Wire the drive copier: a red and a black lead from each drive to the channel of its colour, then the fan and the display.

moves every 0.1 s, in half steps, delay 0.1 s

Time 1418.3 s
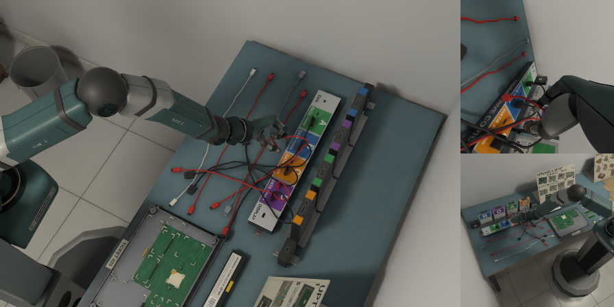C563 R511829420557576469554494584010t515529624i516565625m506544574e420716394

hold
hold
hold
hold
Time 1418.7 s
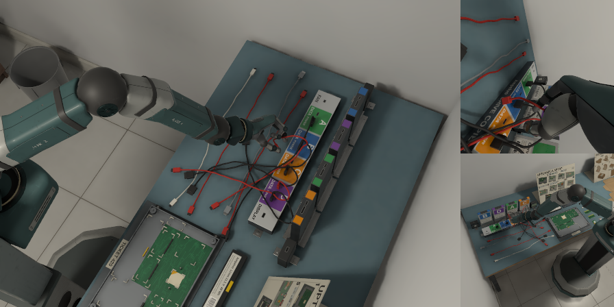C563 R511829420557576469554494584010t515529624i516565625m506544574e420716394

hold
R495488503t500496500i500504500
R491474508500498500500
R487460510
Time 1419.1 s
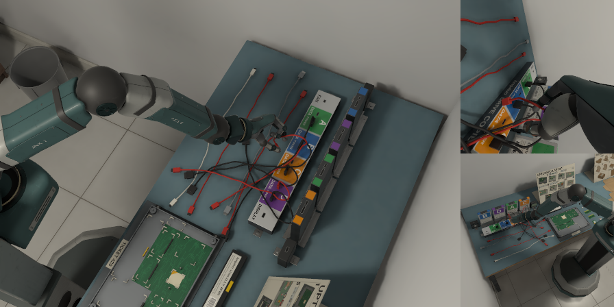C563 R510826421557577470553494584014t515526624i516567625m506544574e419713394

R483454510500498500500
R480452510500498500500
R482454509498498501500
R484462508498498501500
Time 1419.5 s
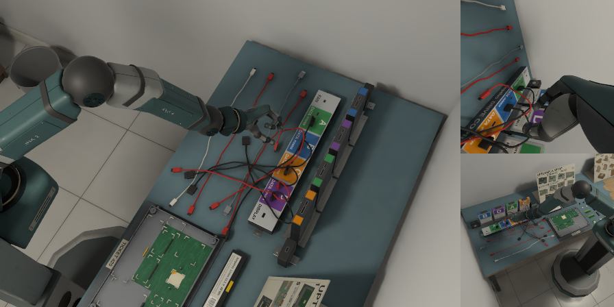C563 R506816423557577471552494585016t515525624i516569625m506544574e414704394

R487472506500498500500
R492486502
hold
R500500500
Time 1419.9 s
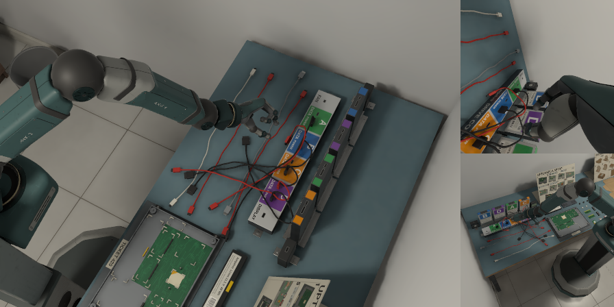C563 R504813423558576471551494586016t515525624i516569625m506544574e412701394

hold
R500500496501502502500t500501500
R495502477508510505500t500506499i500496499m500500499
R491504459515520510500t500502500i499498500m499500500
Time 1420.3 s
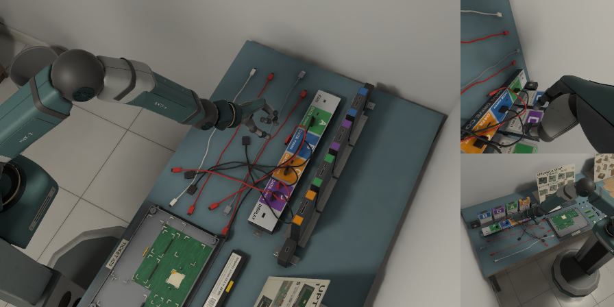C563 R504813422555578471554493584015t515526624i516568625m506544574e412701393

R490504450519524512500t500504499i500497499m500500499
R490504450520526514500t501506499i501495499m500500497
R488504449519526512500t500501500i500499500m500500501
R486506450519526512500t500503500i500497500m500500499
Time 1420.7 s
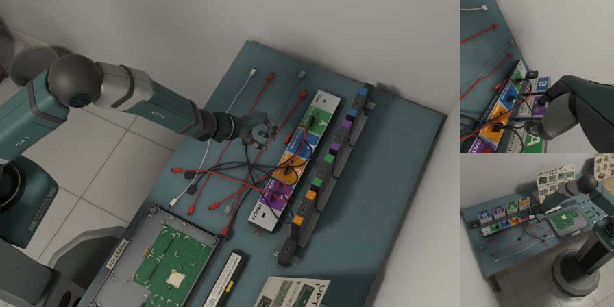C563 R501814411543586474569488571007t516531623i516564624m506544572e412698388

R486504450519526512500t499496501i499503501m500500502
R486504450518526510500
R487502452518526510500
R484504454518526510500t500498500
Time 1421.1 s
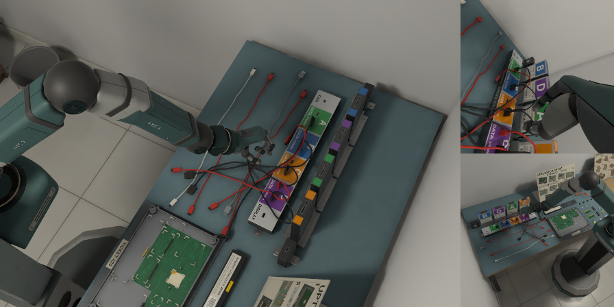C563 R497815401531593479582485555012t515528624i515566625m506544574e412696383

R484502454520528509500
R483502452520528509500
R482502455518526510500
R480502456517526508500
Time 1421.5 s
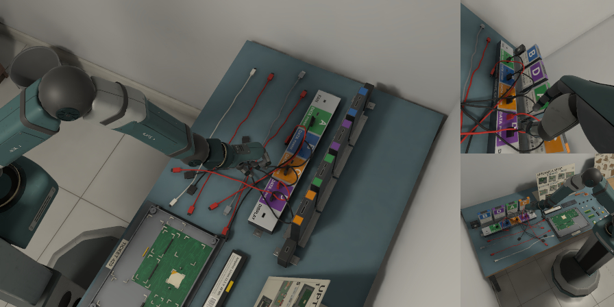C563 R493816392521597488593485535013t515527624i515566625m506544574e411694378

R480500456519528507500
R482500459517526508500
R489500474510516505500
hold
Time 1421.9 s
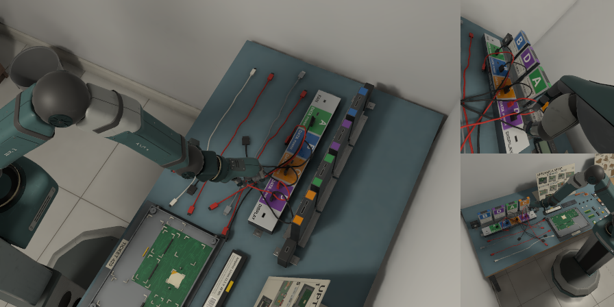C563 R489816385514599496598486517013t515527624i515566625m506544574e410692375

hold
hold
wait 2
R501500497
hold
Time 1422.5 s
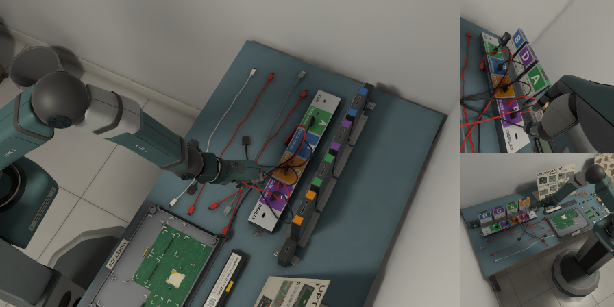C563 R489816385514599496598486517013t515527624i515566625m506544574e410692374

hold
hold
B502500500
B509500499
B518500497
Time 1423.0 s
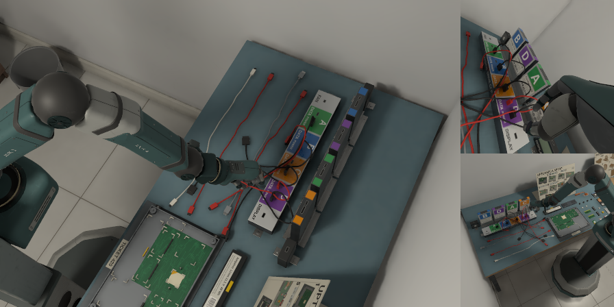C563 R490816385515599496598486517013t515527624i515566625m506544574e411692376

B528500495
B537500493
B545500492
B552499490
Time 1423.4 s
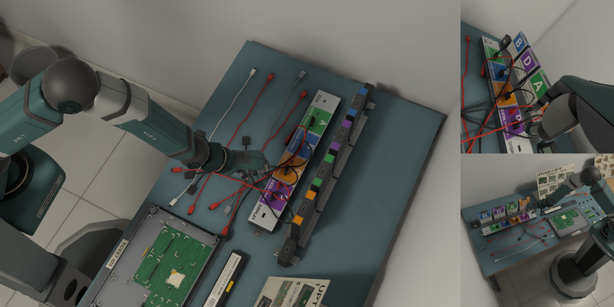C563 R495816395514599496598486515013t515527624i515566625m506544574e417692388

B559499489
B564499490
B567499491
B569499489
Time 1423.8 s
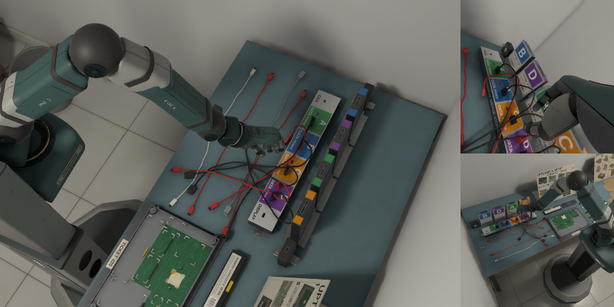C563 R506816413514599495598486512013t515527624i515566625m506544574e428692410

B570499489
B570499489
B568499489
B565499489
